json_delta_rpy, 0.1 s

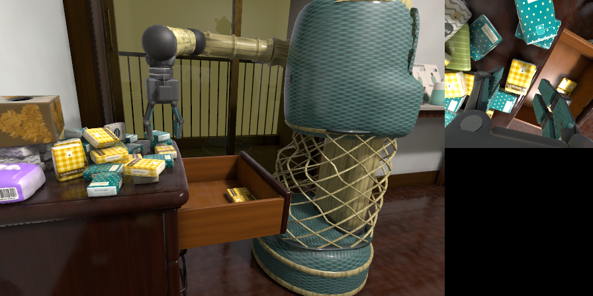R 667 285 723, 0 -1 -100, -96 -29 0, 64. Base. Camera 580 924 872, -12 -95 -29, -99 12 3

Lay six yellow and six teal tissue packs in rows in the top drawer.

{"arm": {"position": {"x": -0.5, "y": 0.2, "z": -3.6}, "rotation": {"roll": -0.1, "pitch": 0.3, "yaw": 0.0}}}
